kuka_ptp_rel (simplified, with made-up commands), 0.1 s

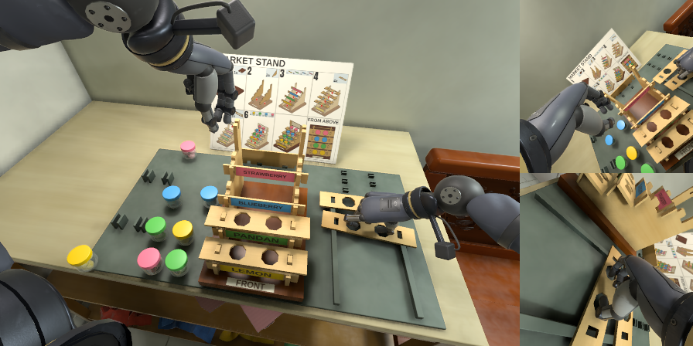R joints 71 39 -89 88 101 -48 -62, 543 -87 817, 19 2 -98, -12 99 0, 26, tips 16 19 107, 16 76 107, 6 44 74, -10 40 66, -21 39 59. L joints 139 64 -105 132 -90 83 -112, 419 221 1139, 0 0 -100, -100 -1 0, 13, tips 14 -33 124, 24 -61 125, 6 -61 125, -10 -40 66, -22 -39 59. Torso joints 661. Base. Head 22 46. Camera 125 30 1373, 64 26 -72, 38 -93 0

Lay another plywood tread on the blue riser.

R: PTP_REL {A1 -0.12, A2 0.13, A3 0.03, A4 0.10, A5 -0.13, A6 0.25, A7 -0.15}
R: GRIP(24.7)
R: SET_thumb({thumb_x 0.5, thumb_y 1.9, thumb_z -0.5})
R: SET_index({index_x 0.6, index_y -2.0, index_z 0.0})
L: GRIP(13.1)
